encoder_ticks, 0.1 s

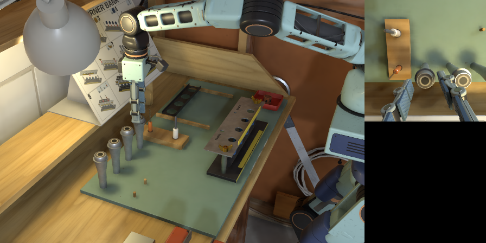R joints -42 65 -54 63 50 73 158, 640 186 143, 0 0 -100, -26 97 0, 48. Torso joints 378. Base. Camera 55 1199 835, 34 -78 -53, -91 -41 2
1572,2787,1433,2770,2618,2882,3844,48,378,0,0,2048

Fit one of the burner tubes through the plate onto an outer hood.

1572,2795,1438,2776,2622,2869,3842,48,378,0,0,2048
